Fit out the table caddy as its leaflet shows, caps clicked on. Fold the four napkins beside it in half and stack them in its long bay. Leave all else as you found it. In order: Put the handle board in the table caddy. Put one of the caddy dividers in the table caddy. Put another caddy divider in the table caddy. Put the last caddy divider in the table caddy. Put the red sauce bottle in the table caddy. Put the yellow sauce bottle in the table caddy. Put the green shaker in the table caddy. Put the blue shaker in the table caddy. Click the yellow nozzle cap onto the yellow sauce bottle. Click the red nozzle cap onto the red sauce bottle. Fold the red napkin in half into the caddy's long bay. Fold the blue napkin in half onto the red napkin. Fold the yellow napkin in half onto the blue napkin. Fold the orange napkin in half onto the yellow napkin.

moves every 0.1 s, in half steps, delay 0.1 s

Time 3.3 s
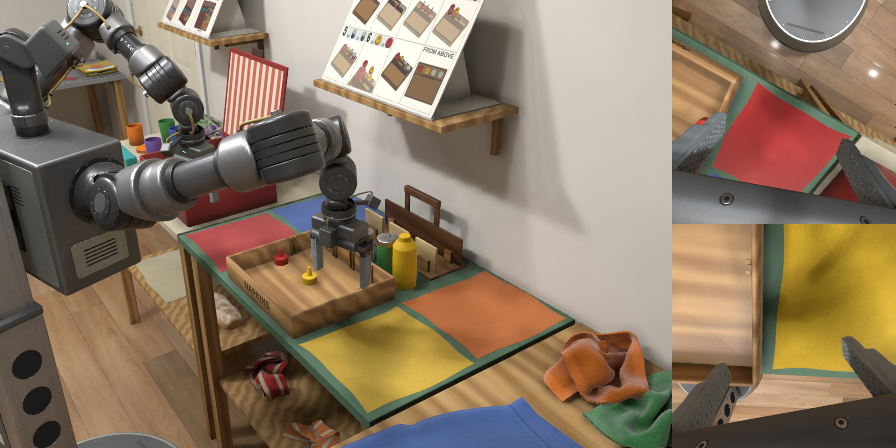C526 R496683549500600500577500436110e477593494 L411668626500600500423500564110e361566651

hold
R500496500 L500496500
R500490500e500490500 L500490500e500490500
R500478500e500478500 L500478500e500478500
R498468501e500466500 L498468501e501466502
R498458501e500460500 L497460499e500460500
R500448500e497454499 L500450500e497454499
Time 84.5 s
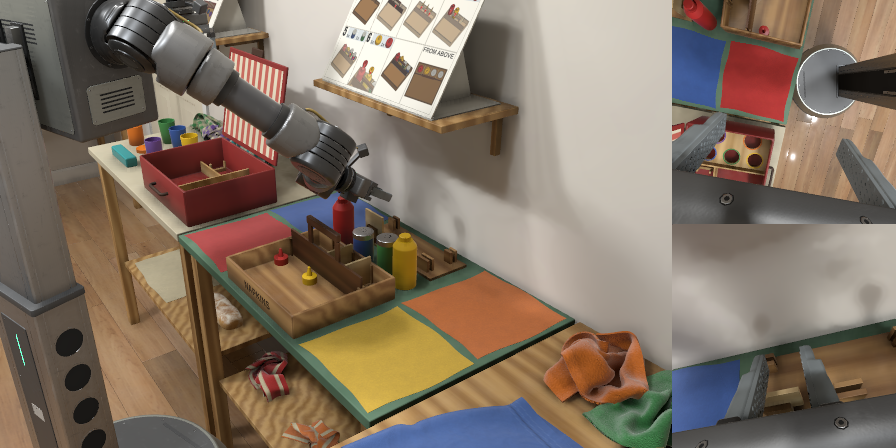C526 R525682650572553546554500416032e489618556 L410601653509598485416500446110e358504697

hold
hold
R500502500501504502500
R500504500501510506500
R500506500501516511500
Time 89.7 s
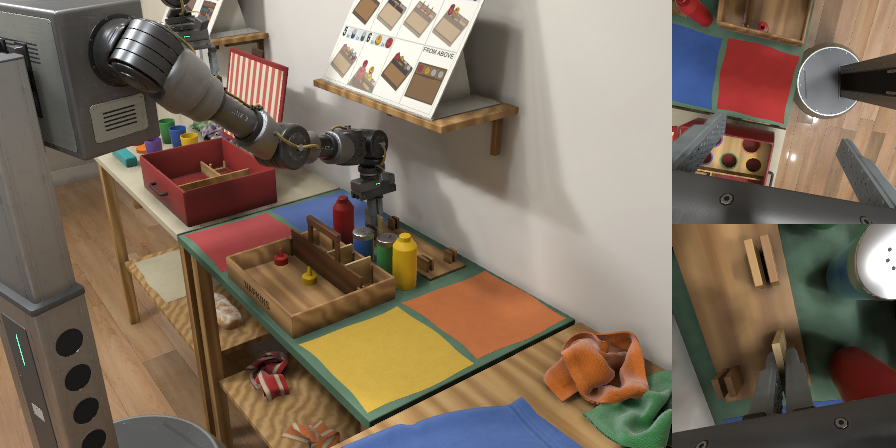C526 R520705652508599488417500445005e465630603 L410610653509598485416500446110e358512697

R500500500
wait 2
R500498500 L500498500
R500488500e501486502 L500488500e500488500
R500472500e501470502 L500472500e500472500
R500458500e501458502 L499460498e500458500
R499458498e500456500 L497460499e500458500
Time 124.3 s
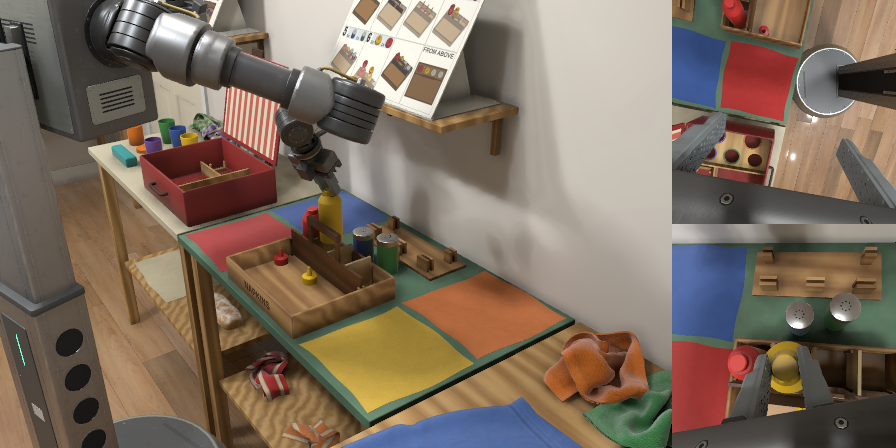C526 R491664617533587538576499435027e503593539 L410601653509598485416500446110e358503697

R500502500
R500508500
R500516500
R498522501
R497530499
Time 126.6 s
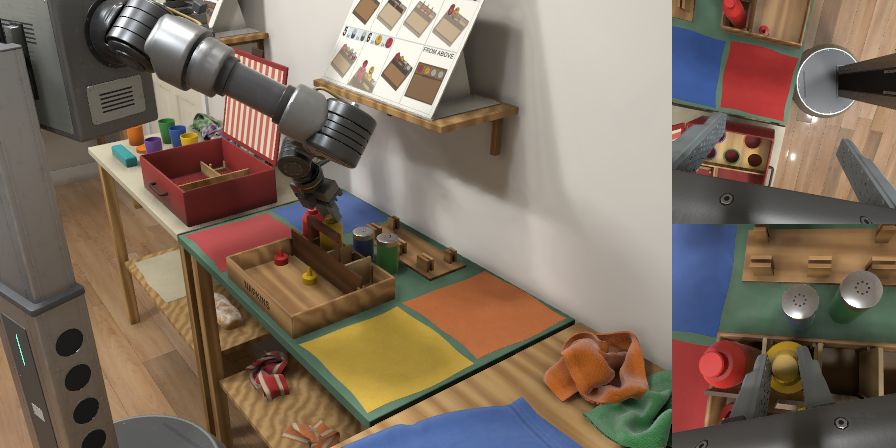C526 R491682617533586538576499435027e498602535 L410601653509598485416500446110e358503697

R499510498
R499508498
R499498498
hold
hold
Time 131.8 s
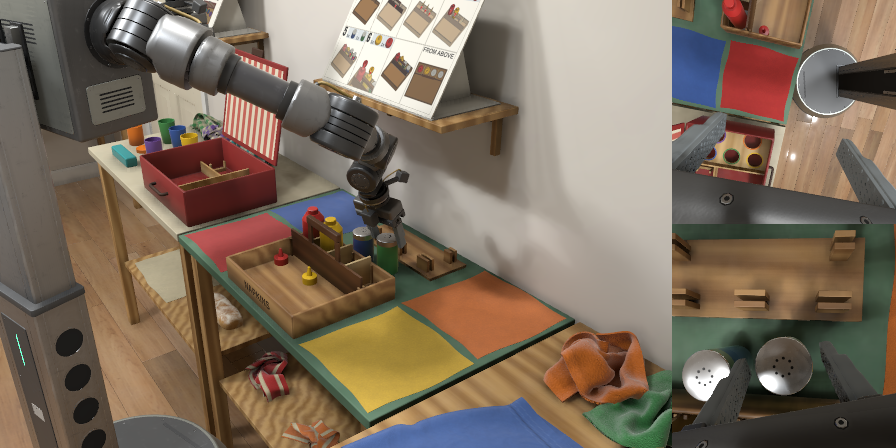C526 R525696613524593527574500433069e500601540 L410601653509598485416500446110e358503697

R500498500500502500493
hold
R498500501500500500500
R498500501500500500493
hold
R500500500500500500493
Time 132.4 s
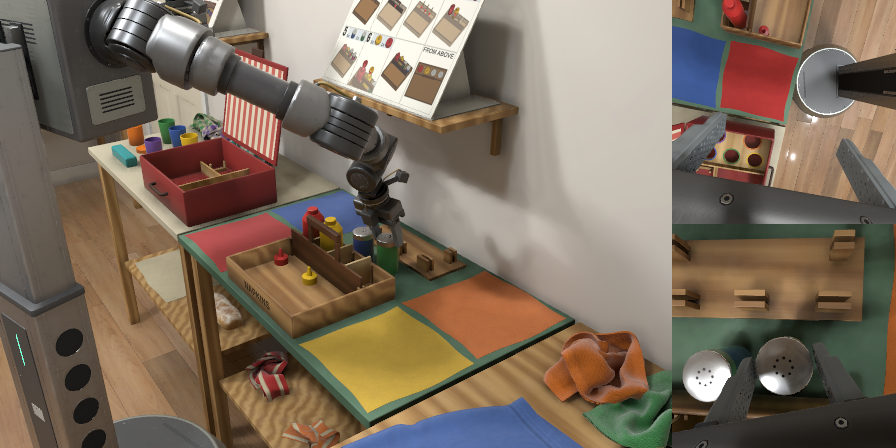C526 R525696613524593526573500432055e500601540 L410601653509598485416500446110e358503697

hold
R500500500500500500493
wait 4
R499494498
R496486497
R495476498
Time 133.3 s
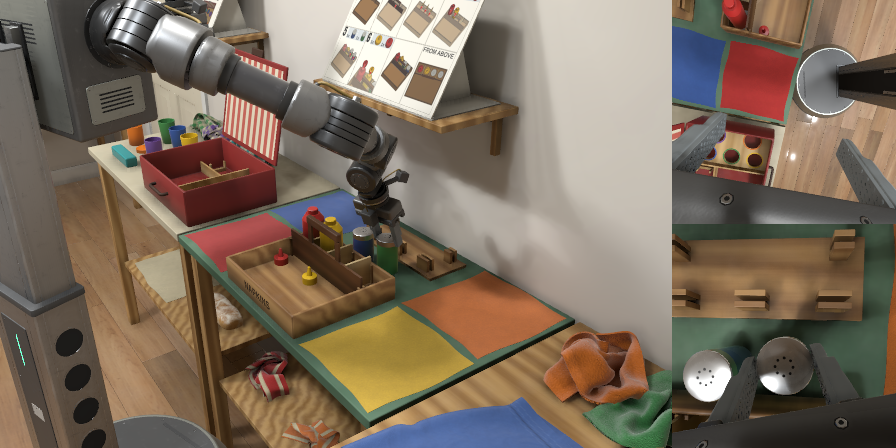C526 R524696613524593526574500432052e500600540 L410601653509598485416500446110e358503697

R492468498
R491458496500502500500
R487452493500504500500
R486452494500504500500
R487454493500506500500
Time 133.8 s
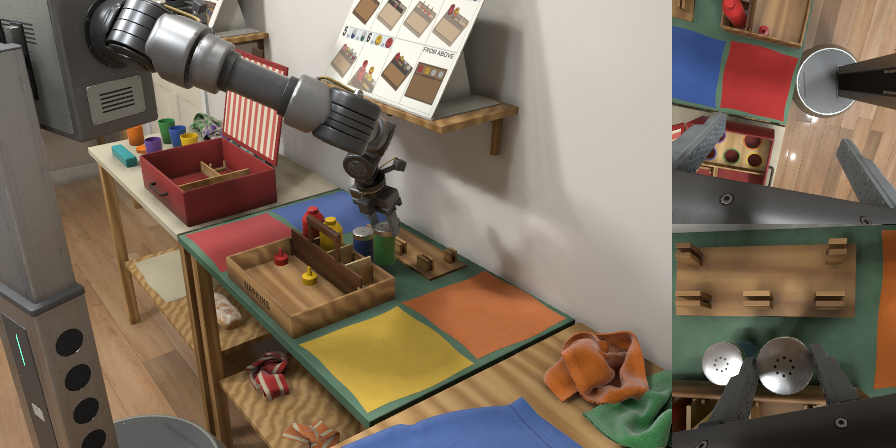C526 R522686612524593526572500431052e501595536 L410601653509598485416500446110e358503697

R485456492500506500500
R481458490500506500500
R475470486500508500500
R467482481500512500500
R461490478500514500500e502490490
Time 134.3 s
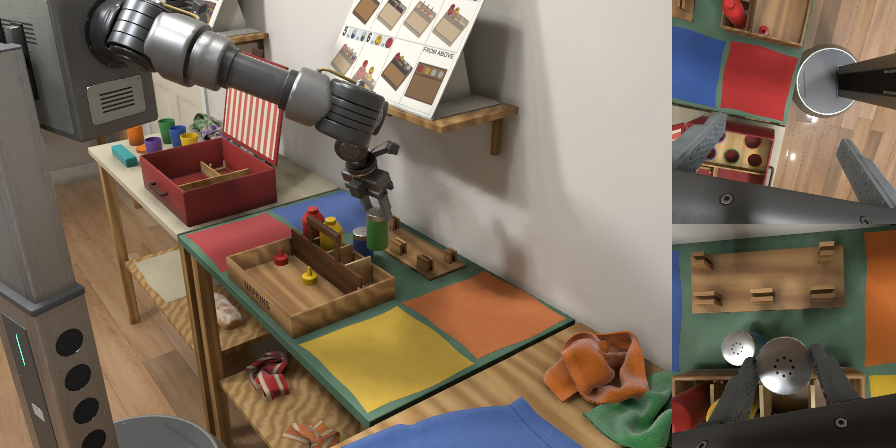C526 R517677609526593525568500426052e502592533 L410601653509598485416500446110e358503697

R458496477500514500500e501494493
R458500477500514500500
R460506476499514503500
R466510479499512503500
R472512481500510500500
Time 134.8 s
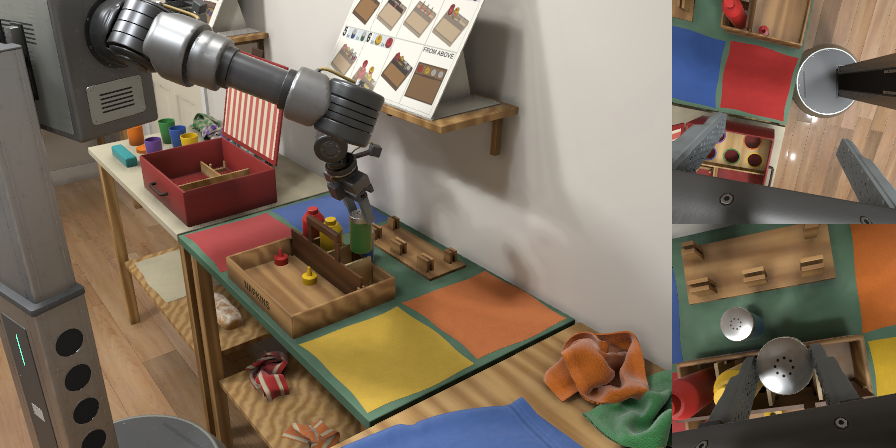C526 R507677603528594521558501418052e501592531 L410601653509598485416500446110e358503697

R479510486500508500500
R484506491500506500500
R491504496
hold
hold
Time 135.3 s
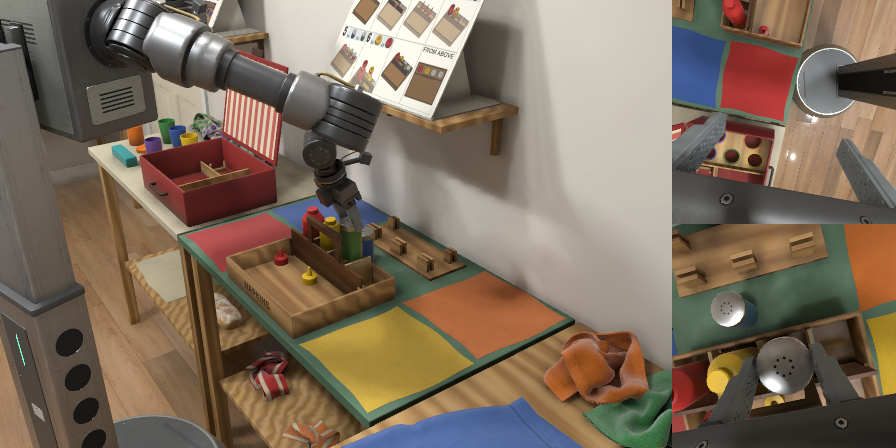C526 R503679601530594519553501415052e501594531 L410601653509598485416500446110e358503697

hold
R500500500
R500502500
R499506498
R499508498
R498510501
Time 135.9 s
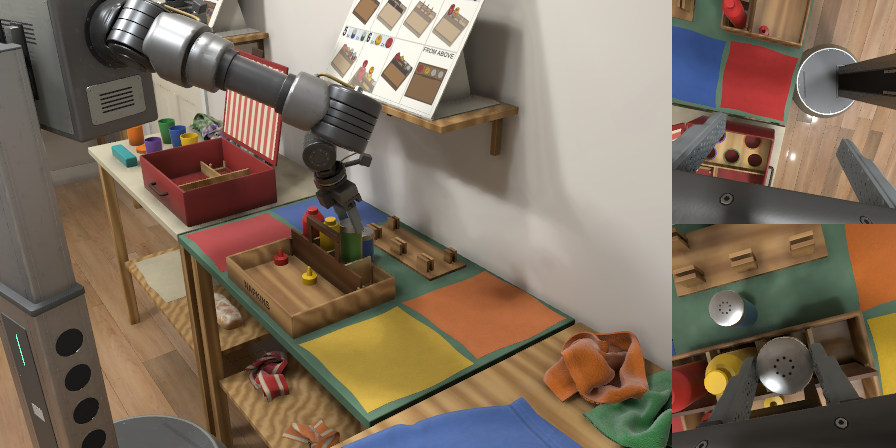C526 R503680600530594519553500415052e501594531 L410601653509598485416500446110e358503697

R498512501
R499512498
R499510498
R500510500
R498510501
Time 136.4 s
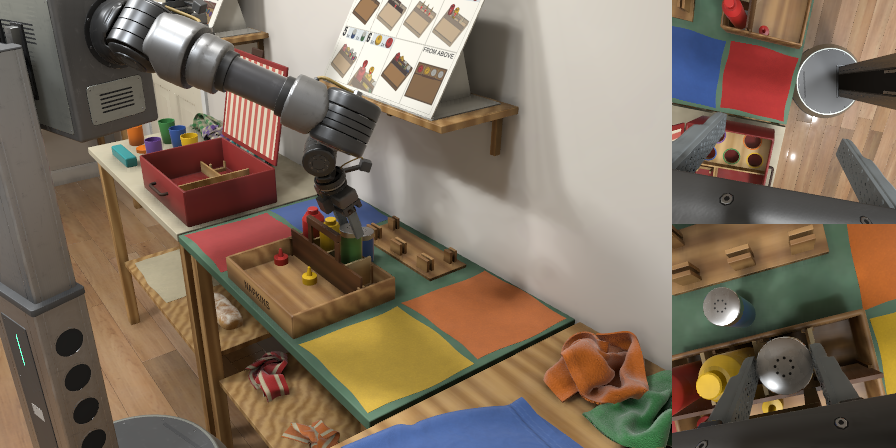C526 R503683600530594519553501415052e500596530 L410601653509598485416500446110e358503697

R498510501
R500510500
R500510500
R500510500
R499510498
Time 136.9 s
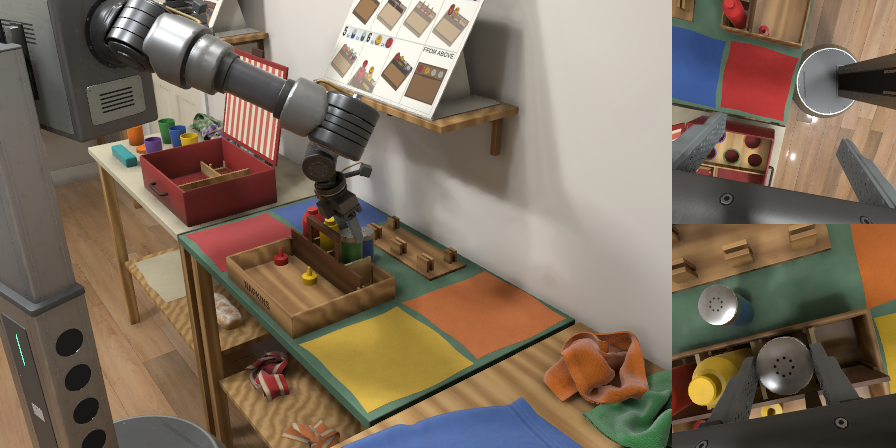C526 R503686601529594519553501415052e499597531 L410601653509598485416500446110e358503697

R499510498
R498510501
R498510501
R500510500
R500510500
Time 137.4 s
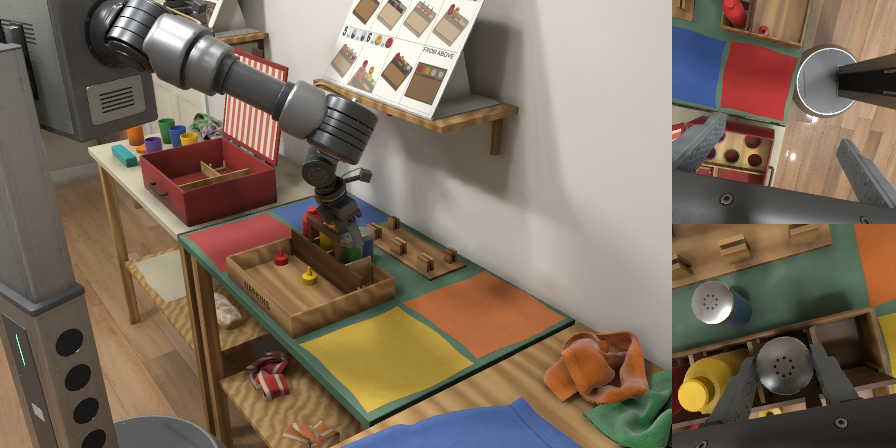C526 R503689601530594519553501415052e499599531 L410601653509598485416500446110e358503697

R500512500
R498512501
R498510501
R499510498
R499510498
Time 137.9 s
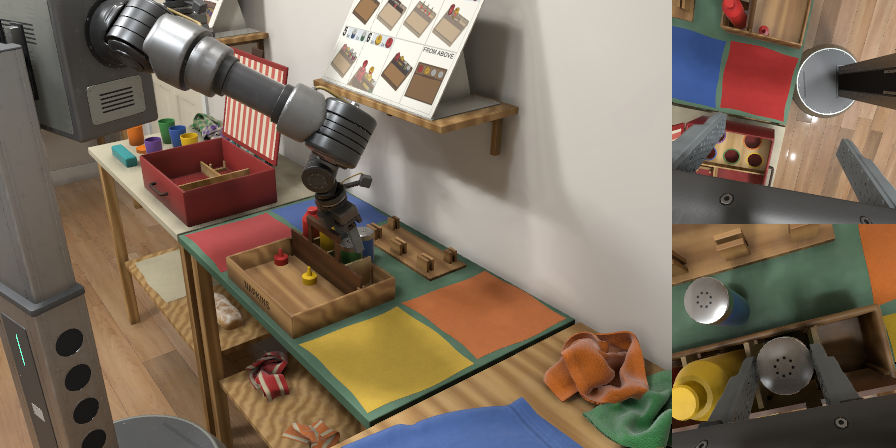C526 R503693601530594519553501415052e498600531 L410601653509598485416500446110e358503697

R500510500
R498510501
R498510501
R500498500
R500498500
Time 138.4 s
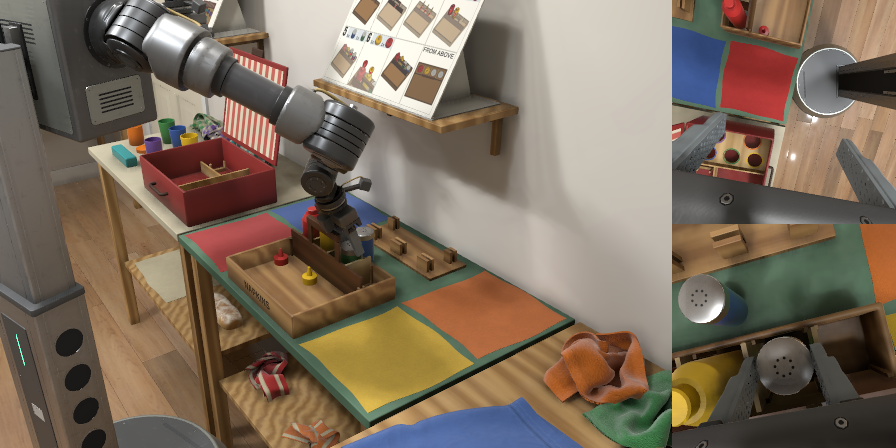C526 R503694600530593519554500416052e497601531 L410601653509598485416500446110e358503697

hold
hold
hold
hold
R500500500500500500510
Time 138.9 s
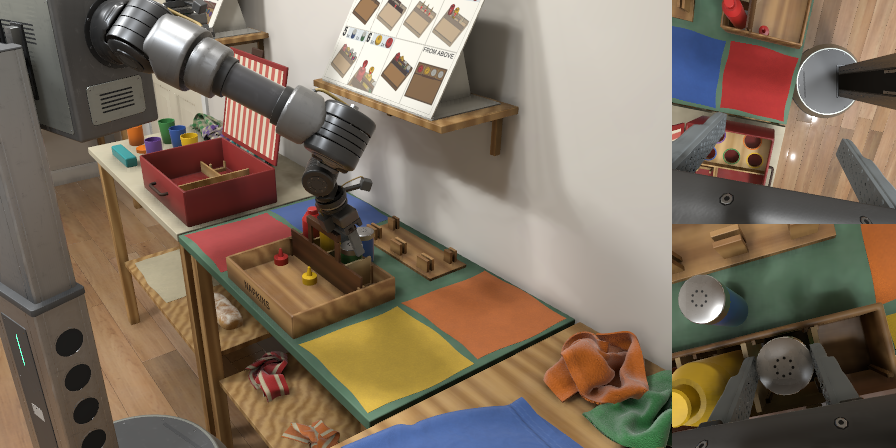C526 R503694601530594519553501415052e498601531 L410601653509598485416500446110e358503697

R500500500500500500508
hold
hold
hold
hold
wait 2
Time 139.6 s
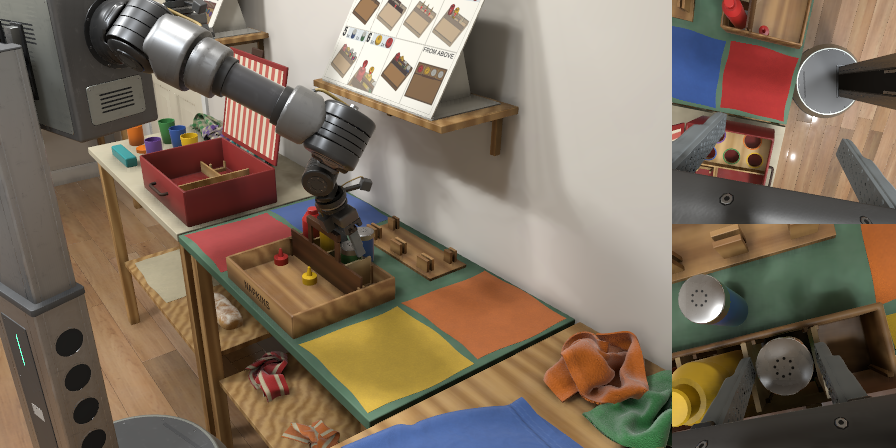C526 R503694601529594519553501415060e498601531 L410601653509598485416500446110e358503697

R500490500
R500480500
R500468500
R500462500500498500503
R503466505501492497500
R505474509501484497504
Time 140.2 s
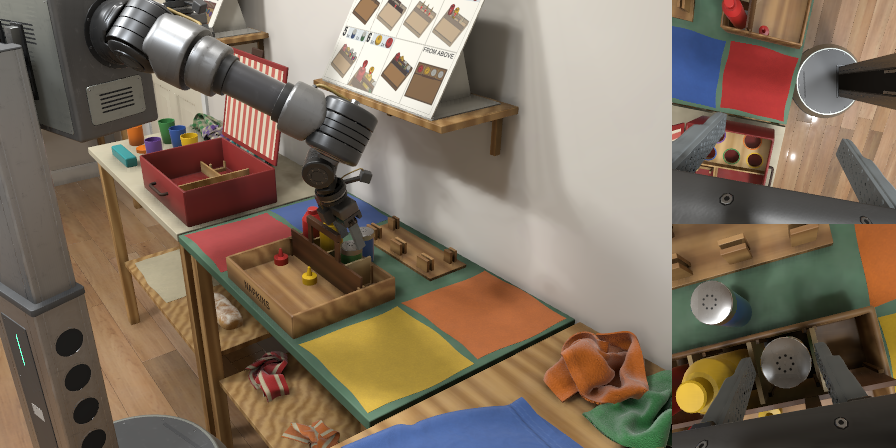C526 R503687601530593520554501416060e499598530 L410601653509598485416500446110e358503697

R507484512501480497500
R508490511504478498500
R509492513505476497500
R508492511503474496504
R507492512503476496500
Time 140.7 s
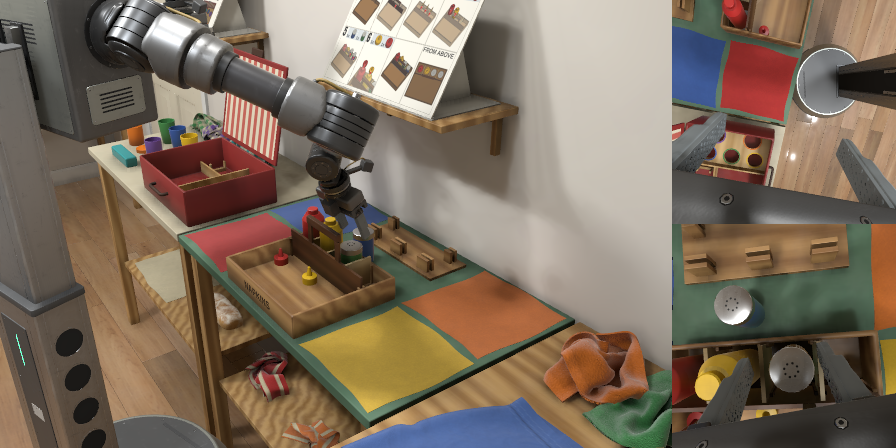C526 R505684604527592528569501428068e499595526 L410601653509598485416500446110e358503697

R508492514503476496500
R508492514503476496500
R508490514504474498504
R508492514504476498500
R508494516504476498500
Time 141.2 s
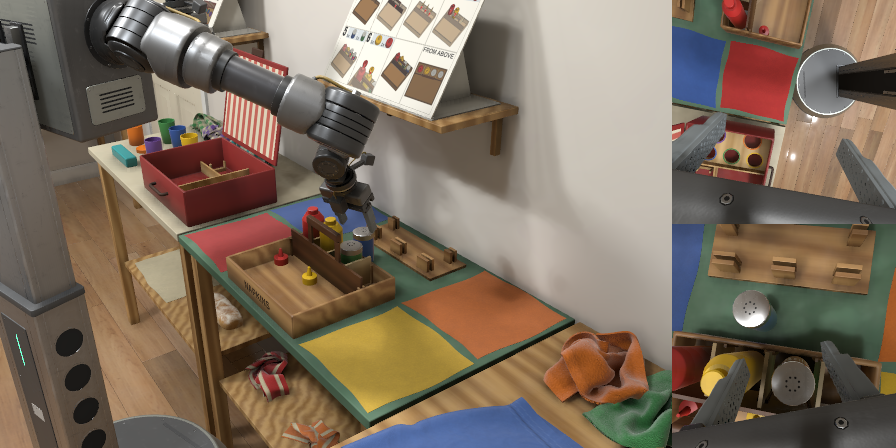C526 R507682607523591535584500446072e499593524 L410601653509598485416500446110e358503697

R506502524504476498500
R505510536502476499500
R503518544500474500500
R505520547499474498500
R505520547499476498500e506512545
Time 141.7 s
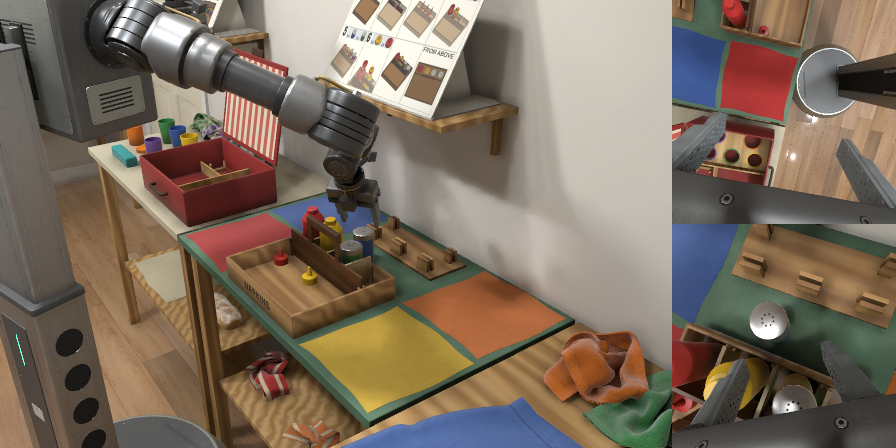C526 R509684615515590541594500466072e500596530 L410601653509598485416500446110e358503697

R502520546500476500500
R504518541500478500500
R503516535500482500500
R502512526500488500500
R500508518500492500500
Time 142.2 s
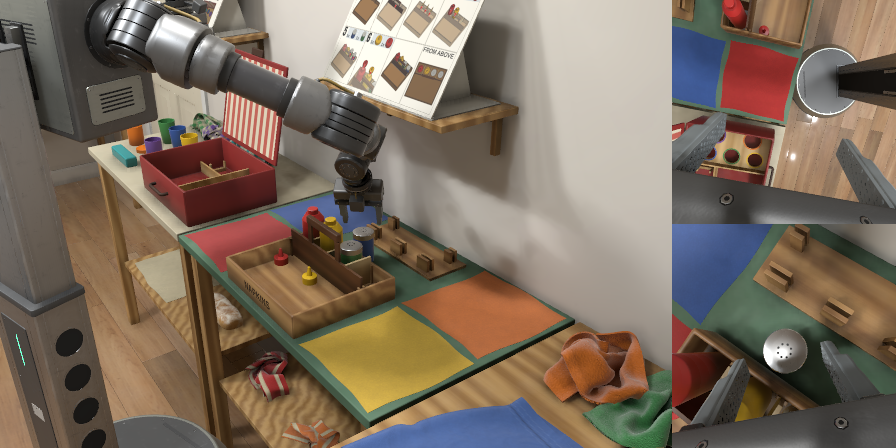C526 R510689626507590543599500484072e500599541 L410601653509598485416500446110e358503697

R500504509
R499500503502498499500
hold
R499500498500500500500
hold
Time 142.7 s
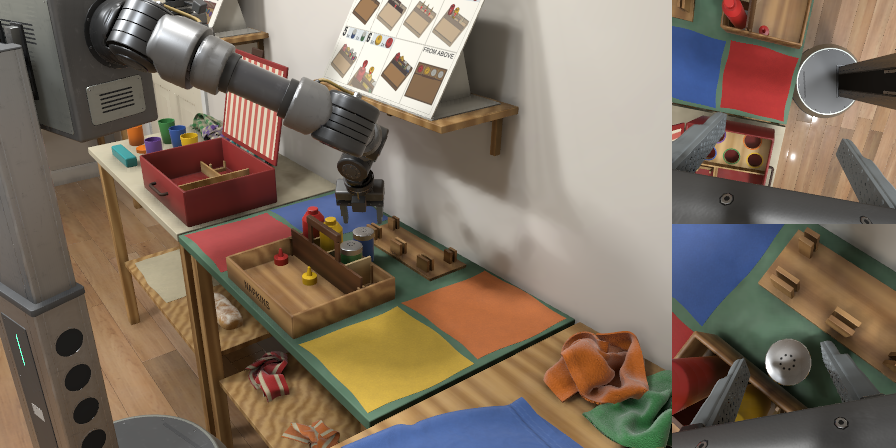C526 R510689628506590544599500487072e500600541 L410601653509598485416500446110e358503697

R501502502
R501506502500500500497
R498510501500500500497
R499512498
R499512498
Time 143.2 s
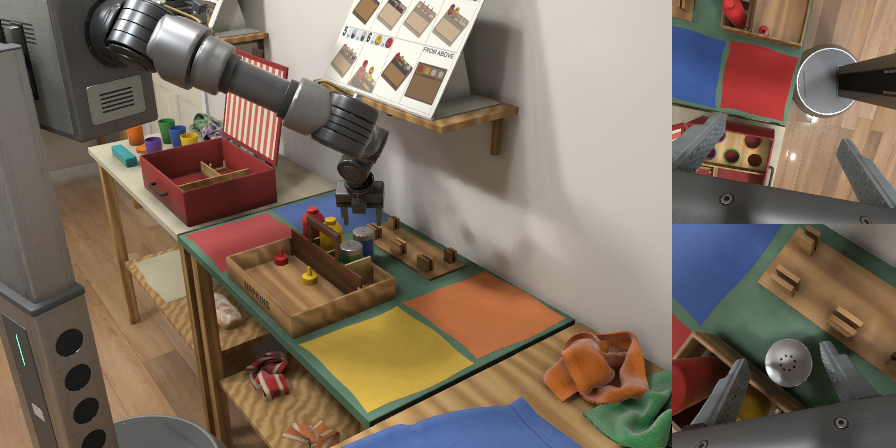C526 R510691628506590544599500487069e500601542 L410601653509598485416500446110e358503697

R500510500
R500510500
R500510500
R500512500
R500512500500500500497
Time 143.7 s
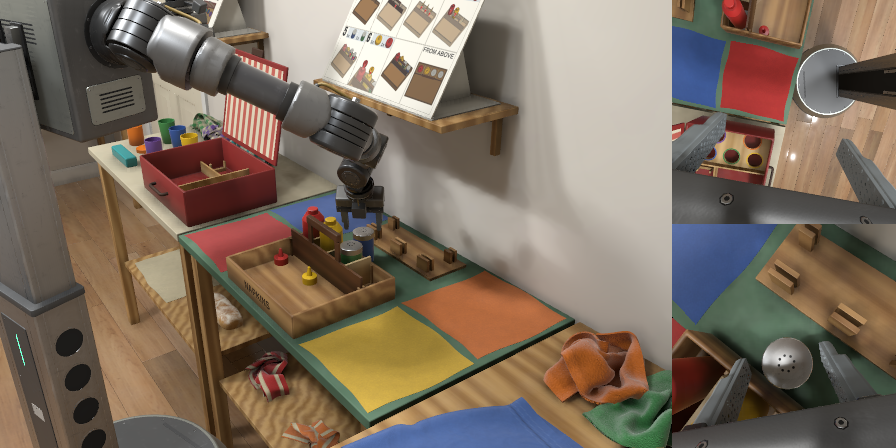C526 R510694628506590544599500487069e499602543 L410601653509598485416500446110e358503697

R500512500
R498512501
R498510501
R500508500
hold
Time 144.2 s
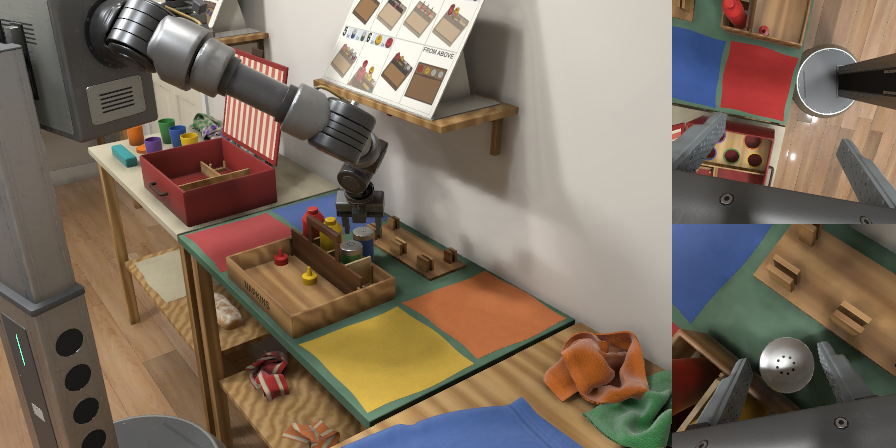C526 R510697628506590544599500487066e498604544 L410601653509598485416500446110e358503697

R500502500
hold
hold
R500500500500500500493
hold
R500500500500500500493
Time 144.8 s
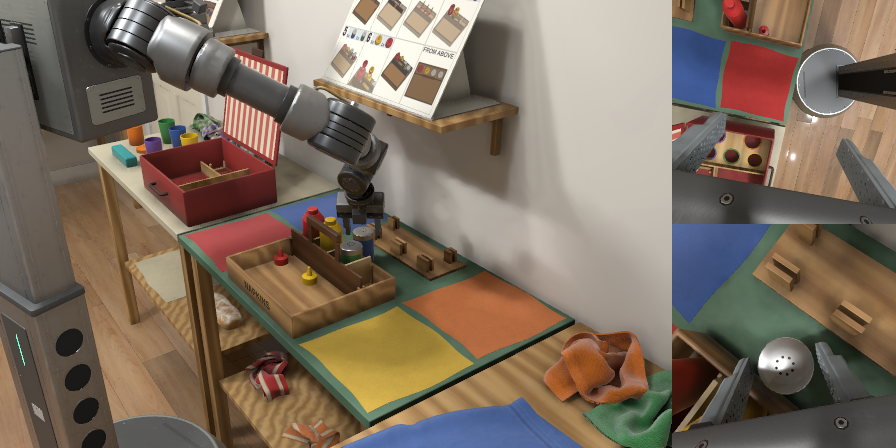C526 R510698628506590544599500487059e498604544 L410601653509598485416500446110e358503697

R500498500500500500493
R500498500500500500493
R500500500500500500493
hold
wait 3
R498492501
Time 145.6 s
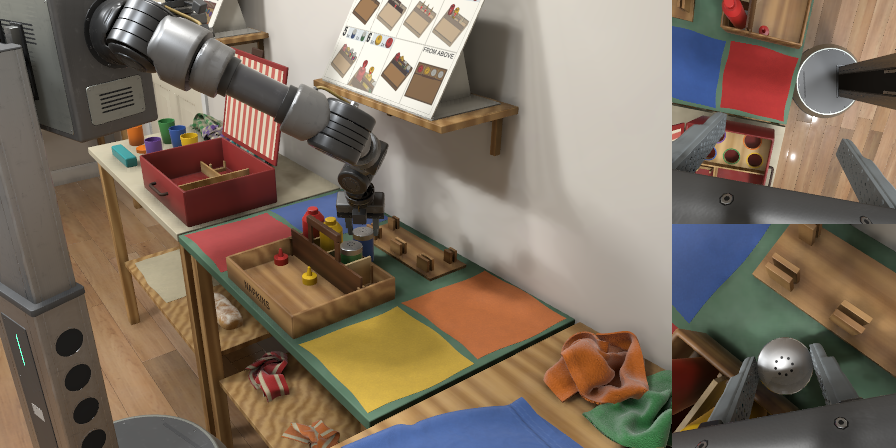C526 R510698628506590544599500487051e498604544 L410601653509598485416500446110e358503697

R497486499
R500476500
R501470497
R504464491
R508468482
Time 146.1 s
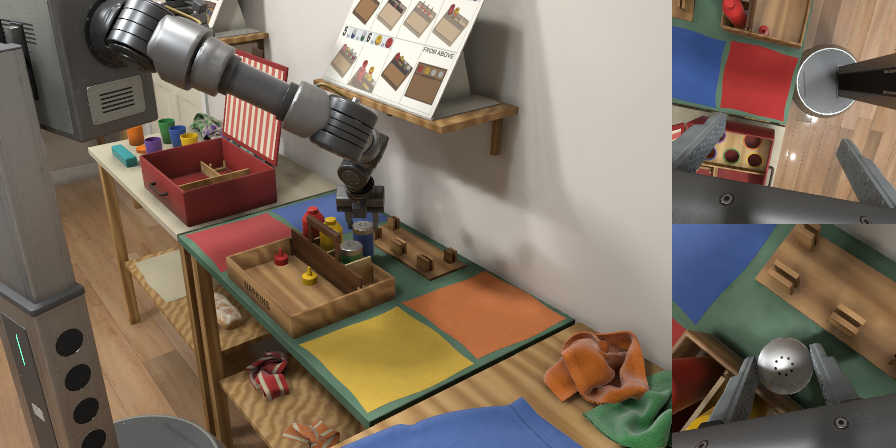C526 R510692627506590544599500487051e500601541 L410601653509598485416500446110e358503697

R517474473
R521482466
R522486461
R523488458
R524486460
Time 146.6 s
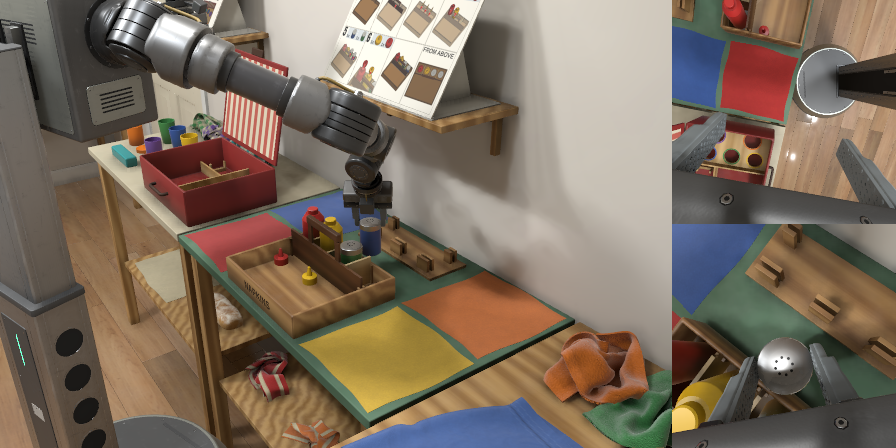C526 R515687619506590544599500487051e501596534 L410601653509598485416500446110e358503697

R524486460
R521486459e503474471
R520484460
R522482461
R520484460
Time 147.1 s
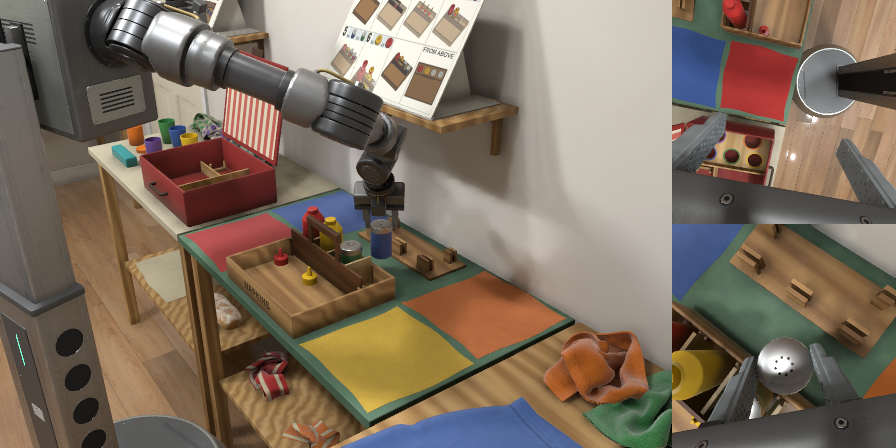C526 R521683608506590544599500487051e501590526 L410601653509598485416500446110e358503697

R520484460
R520482460
R516484462
R512486462
R497488465
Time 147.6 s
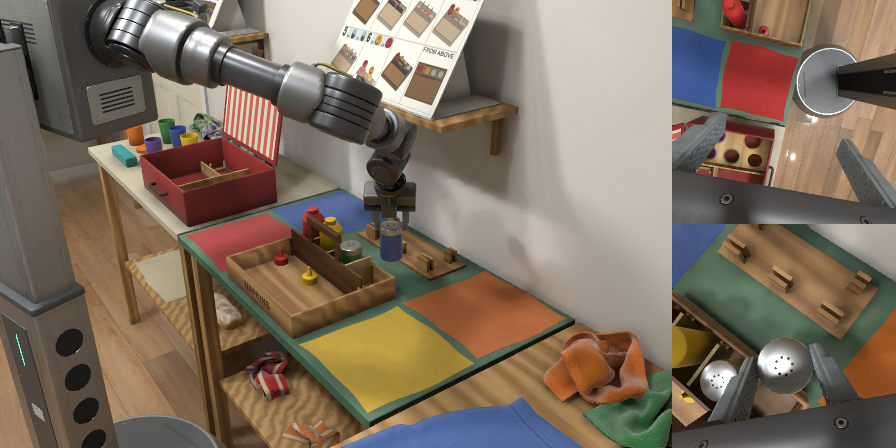C526 R526680598506590544599500487051e500585519 L410601653509598485416500446110e358503697

R483492468
R471496470
R463500472
R461500473
R461500473
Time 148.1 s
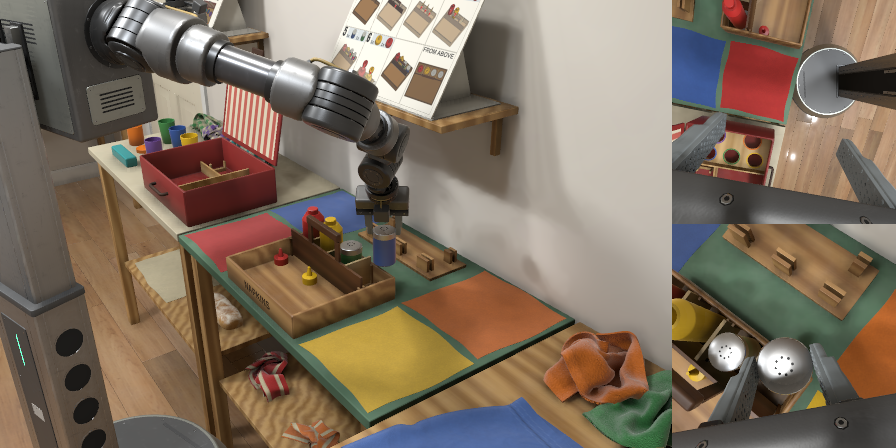C526 R519679590506590544599500487051e498582511 L410601653509598485416500446110e358503697

R464500476
R471500479
R477500483
R483498489
hold
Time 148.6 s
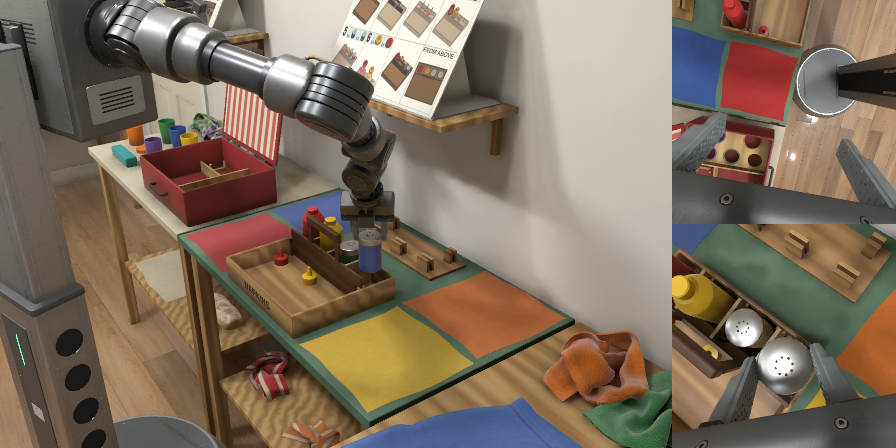C526 R512679585506590544599500487051e496579506 L410601653509598485416500446110e358503697

hold
R498500501
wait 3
R500500500
R500502500
R500506500
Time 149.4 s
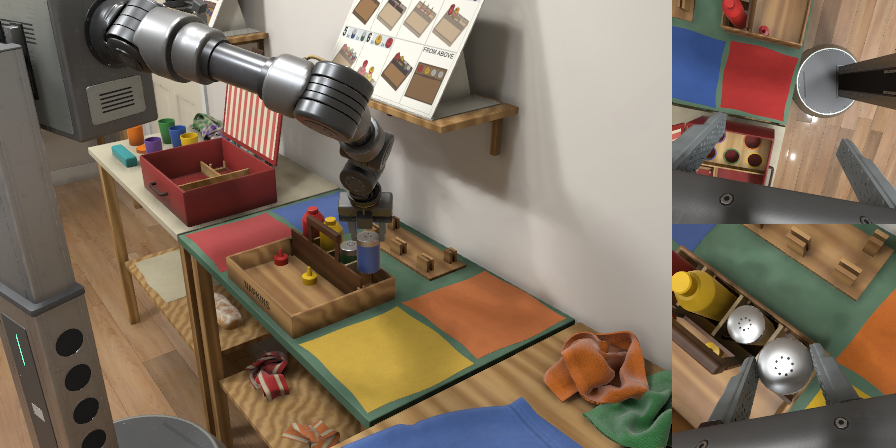C526 R511680585506590544599500487051e496579506 L410601653509598485416500446110e358503697

R500508500
R500510500
R499510498
R499510498
R500510500
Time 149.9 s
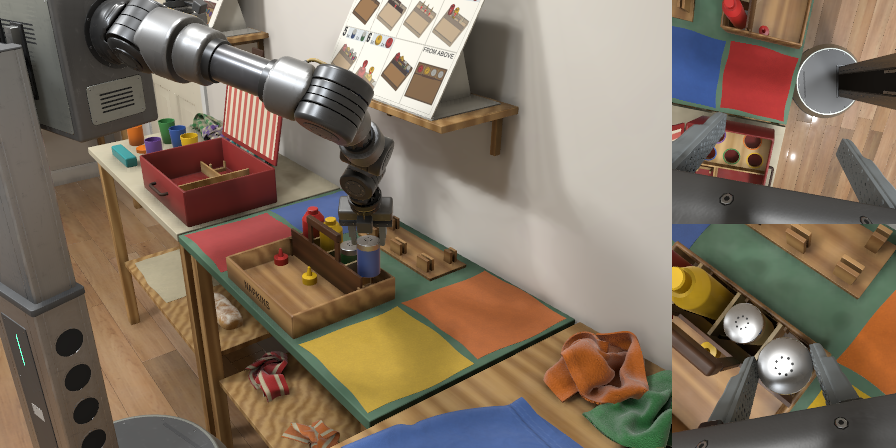C526 R511682585506590544599500487051e496581507 L410601653509598485416500446110e358503697

R498510501
R498512501
R500512500
R500510500
R499510498
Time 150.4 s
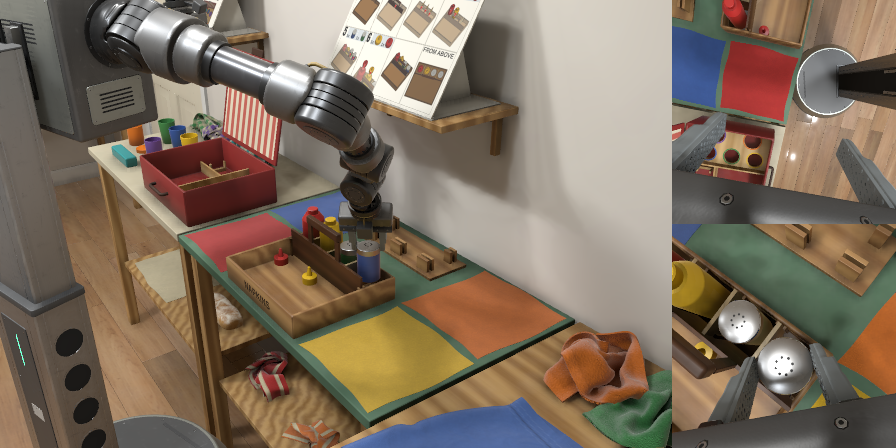C526 R511686585506590544599500487051e496583508 L410601653509598485416500446110e358503697

R497510499
R498510501
R500510500
R500510500
R500510500
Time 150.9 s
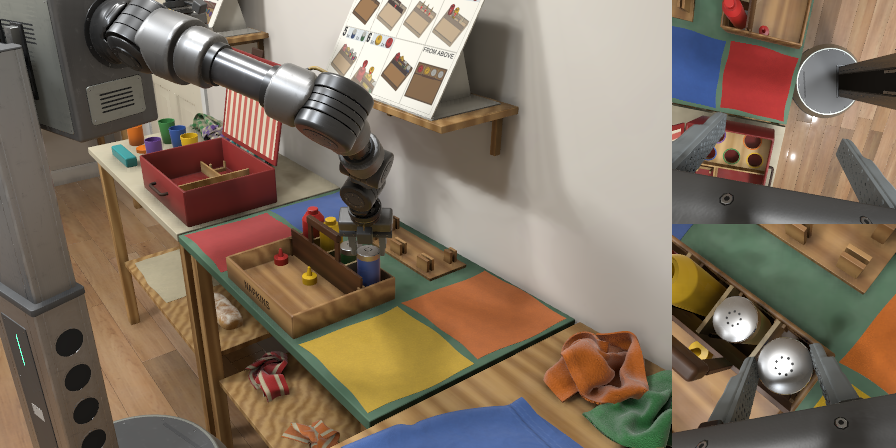C526 R511689585506590544599500487051e496585509 L410601653509598485416500446110e358503697

R498510501
R497512499
R499512498
R500510500
R500510500
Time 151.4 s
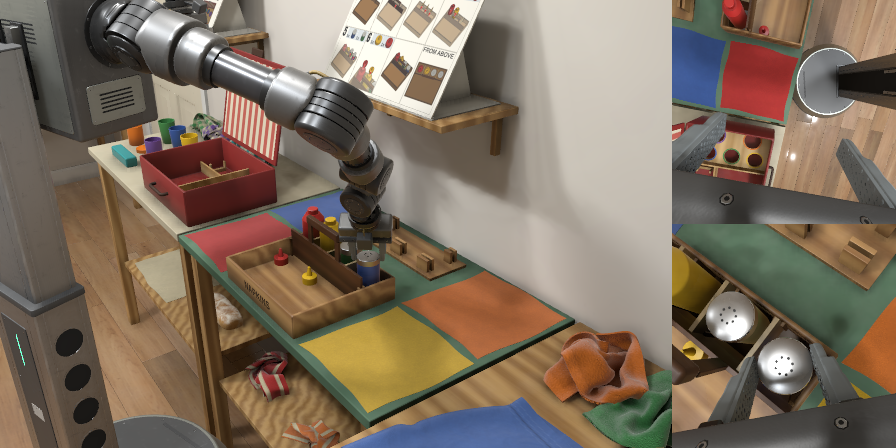C526 R511692585506590544599500487051e496587510 L410601653509598485416500446110e358503697

R498510501
R498510501
R500510500
R499512498
R499510498
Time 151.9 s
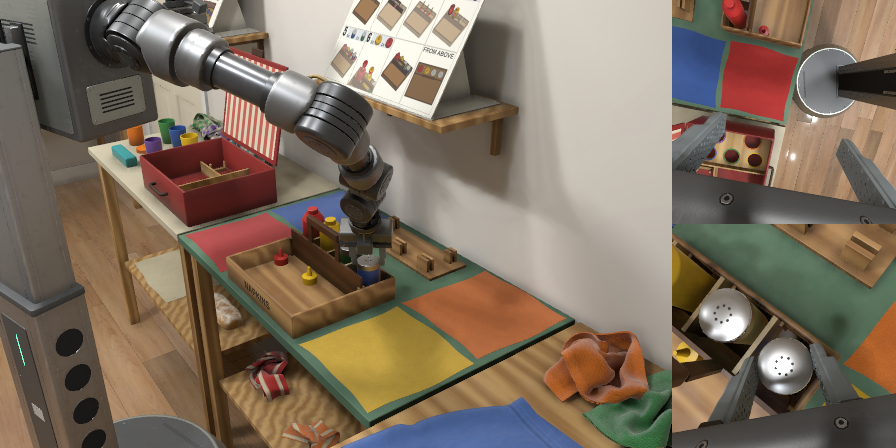C526 R511695585506590544599500487051e495589511 L410601653509598485416500446110e358503697

R499508498
R500498500
hold
hold
hold
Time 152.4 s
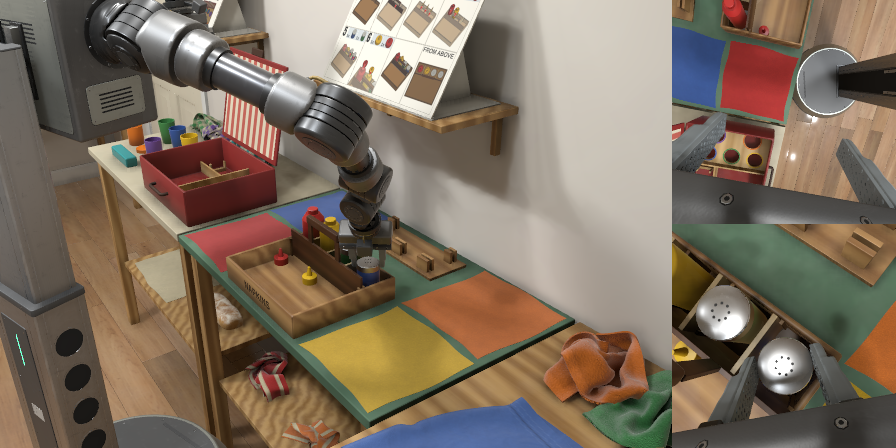C526 R511696585506590544599500487051e495589511 L410601653509598485416500446110e358503697

hold
hold
R497500499500500500510
R500500500500500500509
hold
hold
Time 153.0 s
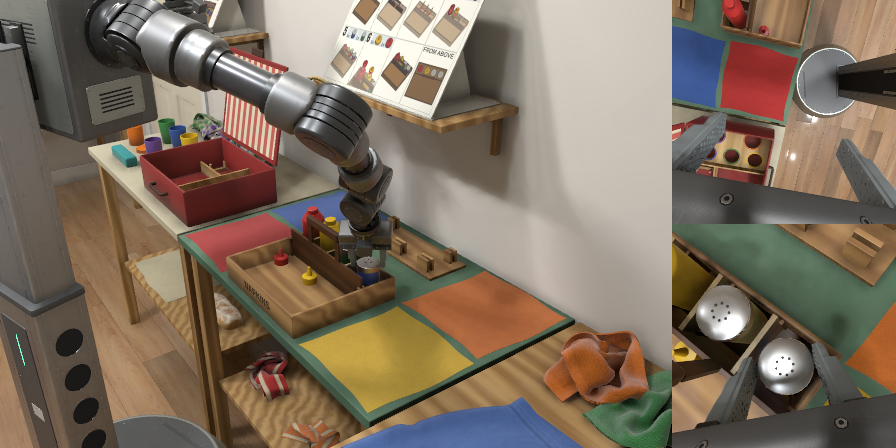C526 R511696585506590544599500487060e495589511 L410601653509598485416500446110e358503697

hold
hold
R497492499
R497482499
R499472498
R496466497500502500500
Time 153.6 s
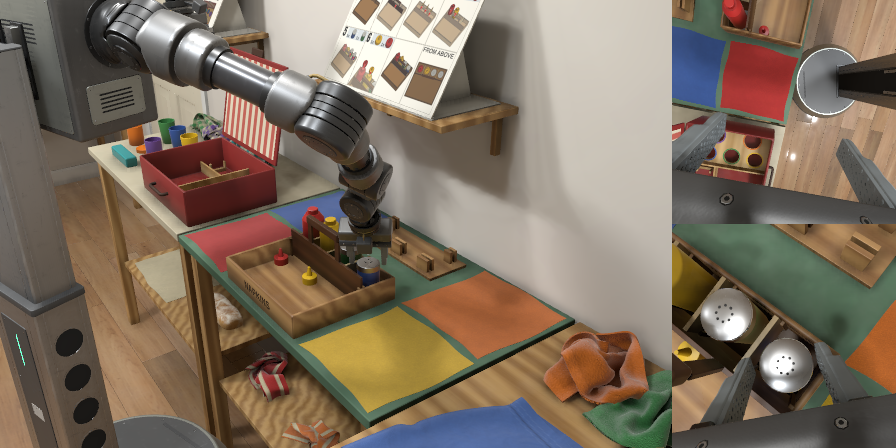C526 R511692585506590544599500487060e495587510 L410601653509598485416500446110e358503697

R489470492498508501500
R482478487498514501497
R474486482496518502500
R470492477496520500500
R469494476496520500500
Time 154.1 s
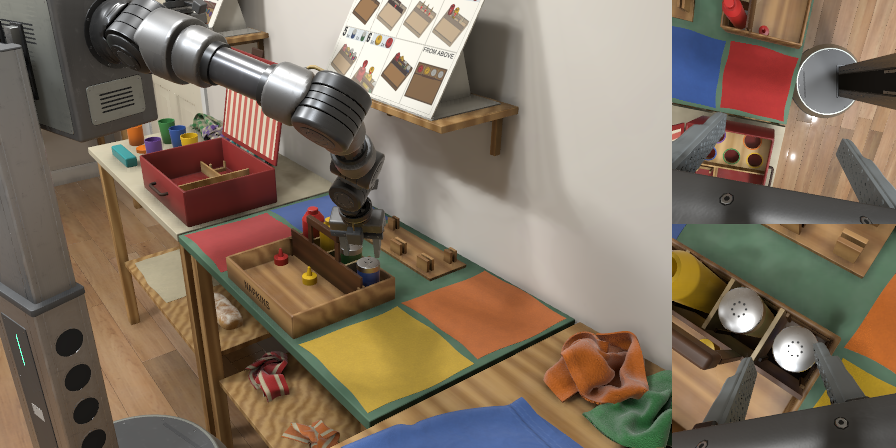C526 R506687581511591540597500475057e495583506 L410601653509598485416500446110e358503697

R468496478496520502500
R468496478496522502500
R468496478496522502500
R467500486496520502497
R466504495496520502500
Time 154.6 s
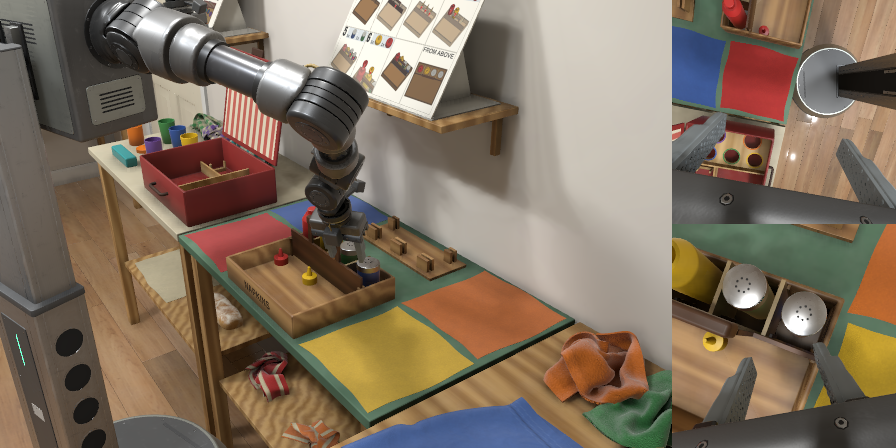C526 R498686576517592535590500457057e493581503 L410601653509598485416500446110e358503697

R462510513496518502500
R460514528496518502500
R460518535496518502500
R459518538496518502500
R459518538496518502500
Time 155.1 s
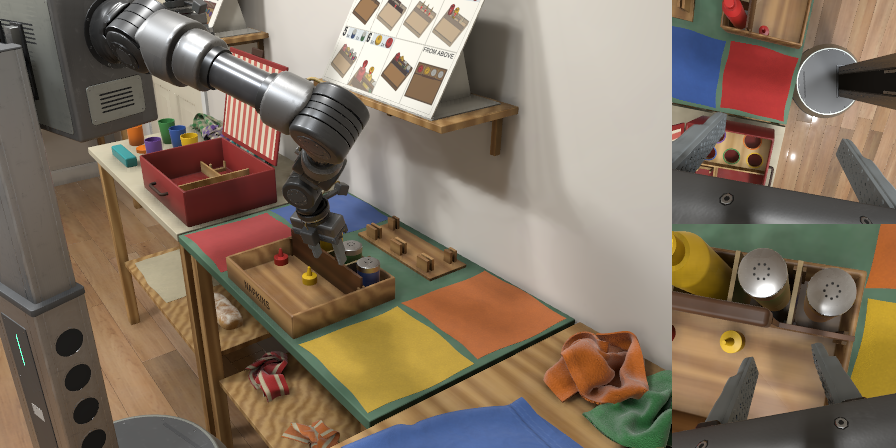C526 R488690582520594529582500442054e494591510 L410601653509598485416500446110e358503697

R461518537496516502500
R459520538497516504500e504546554
R459520538497518504500
R462520539496518502500
R467522536496516502500
